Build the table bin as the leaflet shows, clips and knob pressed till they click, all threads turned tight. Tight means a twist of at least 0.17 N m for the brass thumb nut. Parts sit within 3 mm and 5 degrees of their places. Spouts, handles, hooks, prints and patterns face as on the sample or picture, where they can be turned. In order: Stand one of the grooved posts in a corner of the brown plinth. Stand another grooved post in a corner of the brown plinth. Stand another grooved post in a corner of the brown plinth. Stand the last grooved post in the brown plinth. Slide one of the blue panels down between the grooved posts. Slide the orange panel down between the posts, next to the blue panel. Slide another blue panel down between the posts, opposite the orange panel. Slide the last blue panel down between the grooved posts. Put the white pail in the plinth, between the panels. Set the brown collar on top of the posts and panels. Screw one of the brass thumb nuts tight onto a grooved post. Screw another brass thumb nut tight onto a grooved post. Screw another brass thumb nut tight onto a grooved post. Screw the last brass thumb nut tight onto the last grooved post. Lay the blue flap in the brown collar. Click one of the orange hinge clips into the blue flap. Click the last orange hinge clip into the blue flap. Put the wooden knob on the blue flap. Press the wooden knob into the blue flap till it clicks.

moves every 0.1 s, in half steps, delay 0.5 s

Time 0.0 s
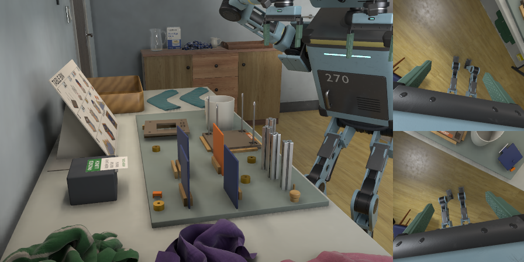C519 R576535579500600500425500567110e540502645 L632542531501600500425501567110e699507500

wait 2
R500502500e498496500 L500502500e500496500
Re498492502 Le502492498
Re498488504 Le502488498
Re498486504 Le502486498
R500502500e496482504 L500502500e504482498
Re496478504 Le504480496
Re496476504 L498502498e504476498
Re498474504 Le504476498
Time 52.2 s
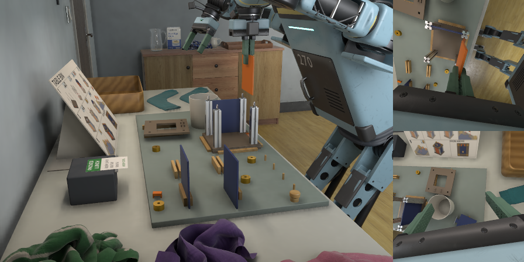C519 R496541610450583474453499588110e561510690 L542545538500600499598500519003e548489460

L500512500
L500528500
L500534500
L498532500502500502500
L500532500
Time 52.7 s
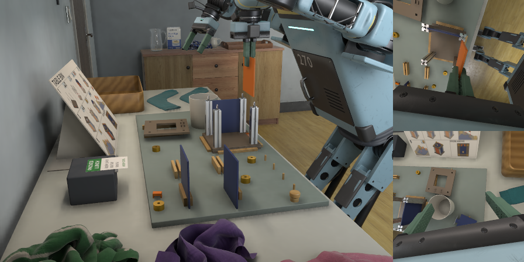C519 R496541610450583474453499588110e561510690 L543546539500600499598500519003e547490462

L500534498
L500554500
L500576500e490534505
L500590500
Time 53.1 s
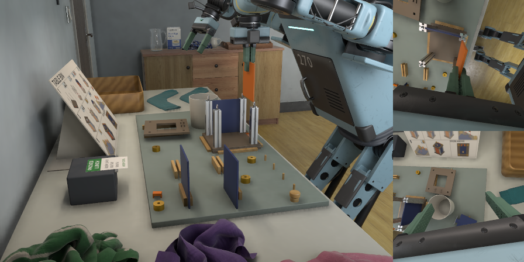C519 R496541610450583474453499588110e561510690 L543551539500600499598500519003e546492462

L500588500
L500572500
L500548500
L500530500
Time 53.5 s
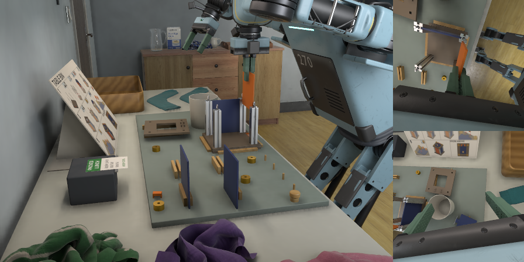C519 R496541610450583474453499588110e561510690 L543560539499600500598501519003e544497462

L500518500
L500510500
hold
hold
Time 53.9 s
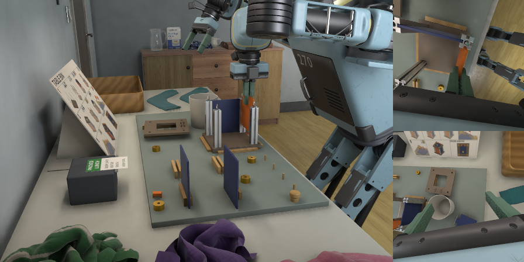C519 R496541610450583474453499588110e561510690 L543578539500600500598500519003e542507463

L500502500500500500523
hold
hold
hold
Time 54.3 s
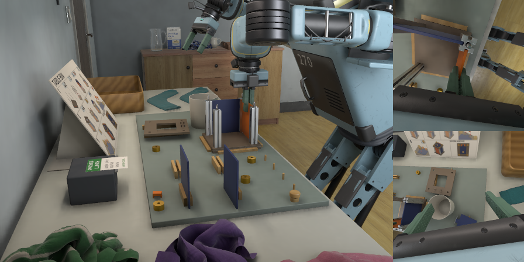C519 R496541610450583474453499588110e561509690 L543583539499600500598500519003e541510464

L500496500
L500484500
L498470498
L497446488e511460485
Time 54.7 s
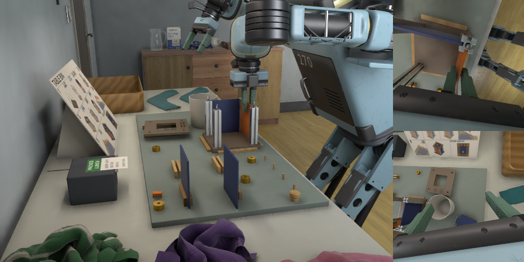C519 R496541610450583474453499588110e561510690 L543583539500600500598501519019e541510464

L492430471
L483440436
L476462406
L471482387
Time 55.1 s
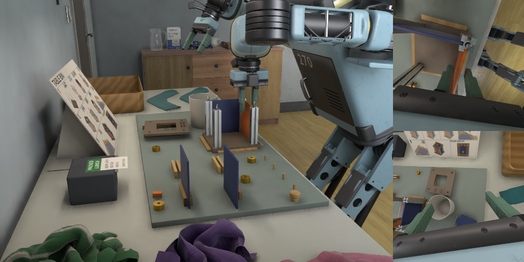C519 R496541610450583474453499588110e561510690 L543582539499600500598501519026e542509464

L472498381e566508401
L470504379e572508410
L470502381
L470504381
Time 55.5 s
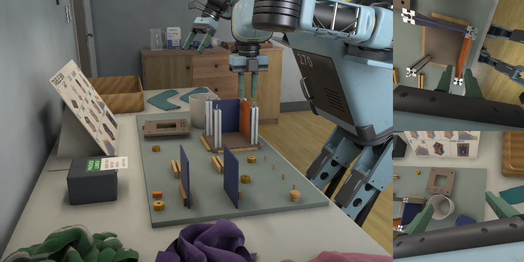C519 R496541610450583474453499588110e561509690 L541569532499600500598501519026e546502456

L470504381500498500500
L470506381e568510451
L470504381
L470502381
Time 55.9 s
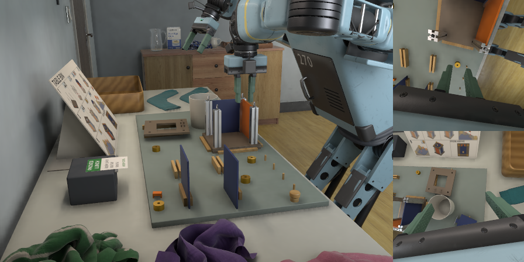C519 R496541610450583474453499588110e561509690 L535567507499600500598500519026e561503434

L469506383498500500500
L471504391
L476502404
L482502430
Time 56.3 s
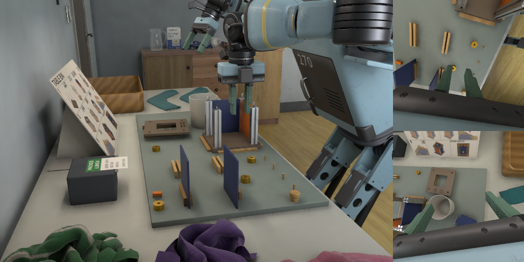C519 R496541610450583474453499588110e561509690 L529568480500600501598500520026e578507420

L489502457
L495500482
hold
hold
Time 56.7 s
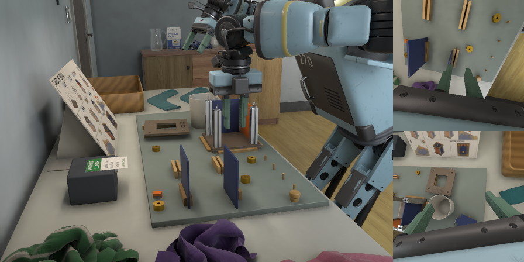C519 R496541610450583474453499588110e561509690 L523569455500600500598500520026e589510414

hold
L498500500
L498508500e500494500
L500520500
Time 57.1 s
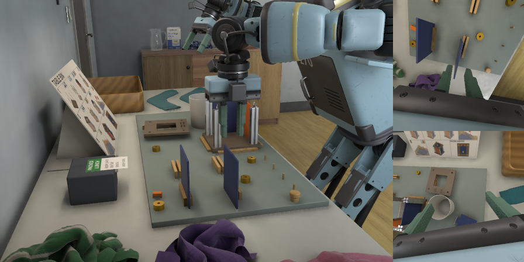C519 R496541610450583474453499588110e561509690 L521569444500600500598500520026e591511413

L500536502
L498552500500498500500
L498560500
L500558500
L500544500
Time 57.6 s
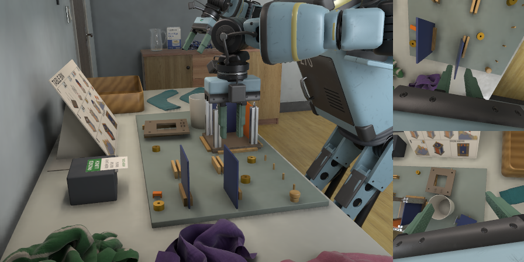C519 R496541610450583474453499588110e561509690 L521571444500600500598500520026e591511413

L500526500
L500510502
hold
L500500500
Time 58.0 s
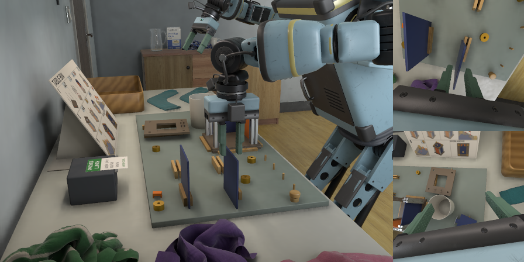C519 R496541610450583474453499588110e561509690 L521582444500600500598500521026e590514413

L500500500500500500474
hold
hold
hold
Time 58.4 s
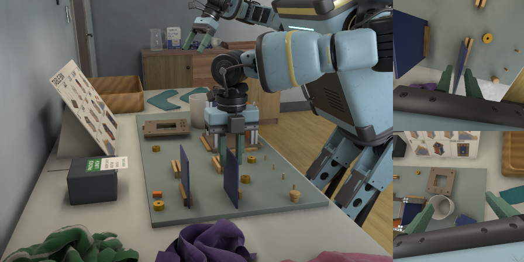C519 R496541610450583474453499588110e561509690 L521587445500600500598500521026e590516414

hold
hold
L500486500
L500466502
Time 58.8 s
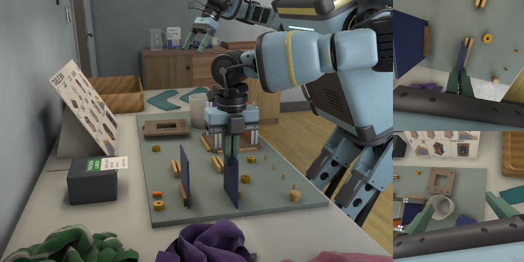C519 R496541610450583474453499588110e561509690 L521587445500600500598500521004e590516414

L499440518e498474502
L499424540e485464509
L496424572
L494432598
L493440610
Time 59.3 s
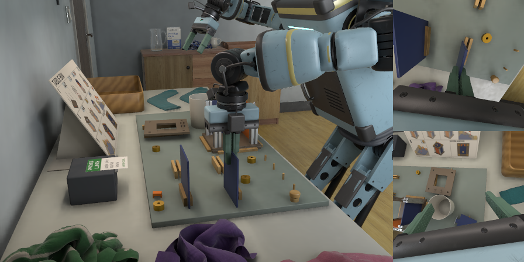C519 R496541610450583474453499588110e561510690 L521585445500600500598500521003e590516414

L493438610
L495440610e438460547
L495440610500502500500e439452557
L495440610
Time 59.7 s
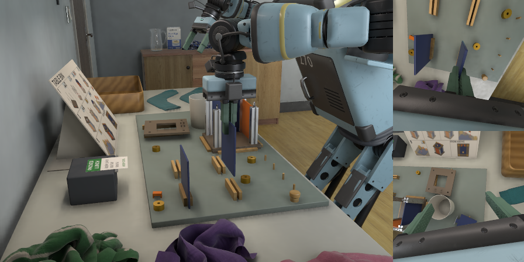C519 R496541610450583474453499588110e561509690 L520569456500600500598500521003e587510415

L495444612
L493454616502500500500
L494470620e443468584
L494484622e444472594
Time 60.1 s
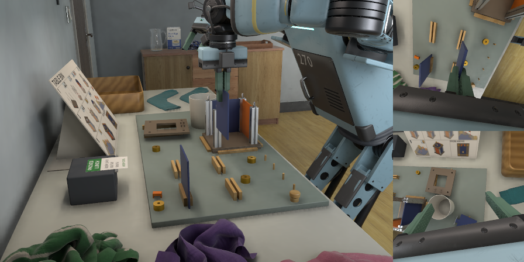C519 R496541610450583474453499588110e561509690 L518556480500600499598500521003e574503424

L494494620e448484596
L496504604e459494583
L495504582
L498508550
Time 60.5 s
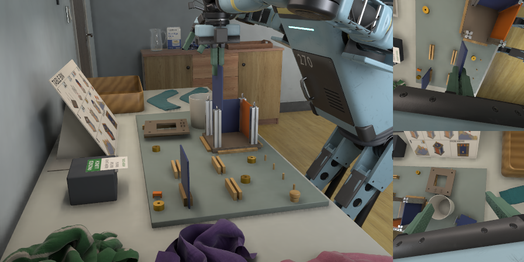C519 R496541610450583474453499588110e561509690 L516545505500600499598500520003e560494438

L498514522
hold
L500502500500502500500
hold
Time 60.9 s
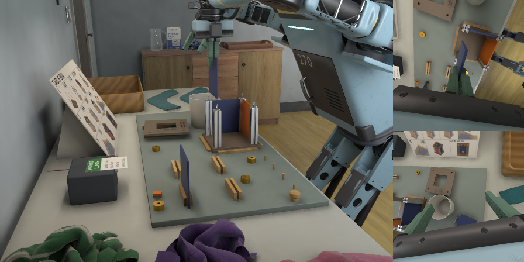C519 R496541610450583474453499588110e561509690 L514544529500600499598500520003e549490458

hold
L500514500
L500528500
L500536498
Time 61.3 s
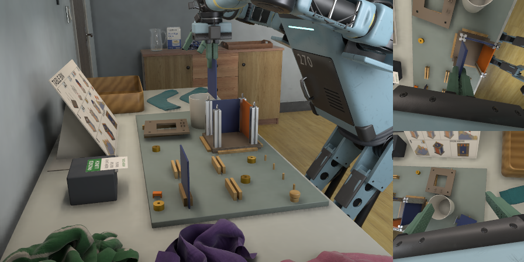C519 R496541610450583474453499588110e561509690 L514546533500600500598500520003e546491464

L500534498
L502532500
L502534500e496512502
L500554500e494518500
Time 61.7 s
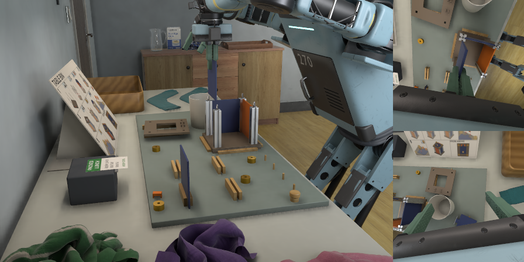C519 R496541610450583474453499588110e561509690 L514548534500600499598500519003e546492464

L500574500
L500588500
L500590500
L500574500
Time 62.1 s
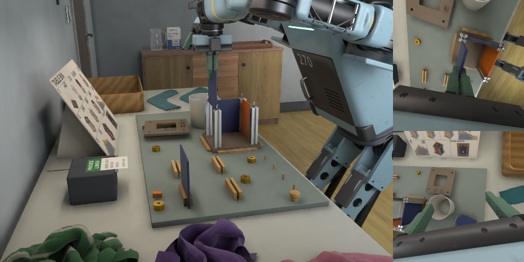C519 R496541610450583474453499588110e561509690 L514556534500600500598500519003e545496463

L500548500e496522506
L500530500e498510506
L500520500
hold
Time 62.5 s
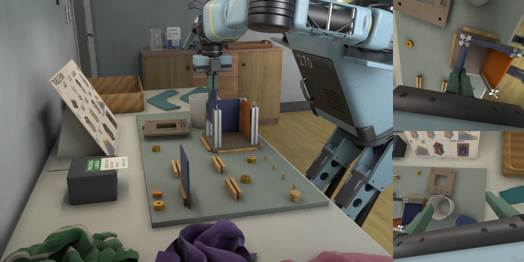C519 R496541610450583474453499588110e561510690 L514572534500600500598500519003e543503463

hold
L500502500500500500523
hold
hold
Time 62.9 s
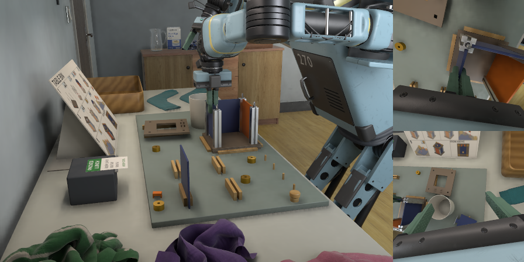C519 R496541610450583474453499588110e561509690 L515582534500600500598500519003e542509464

hold
L500496500
L500484500
L498466498
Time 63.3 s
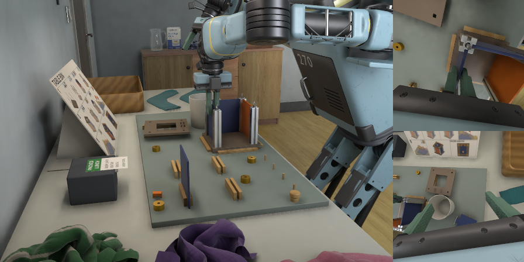C519 R496541610450583474453499588110e561509690 L515583534500600500598500519016e542509464

L495442484
L491428463
L482442428e529468444
L474466396e538484425
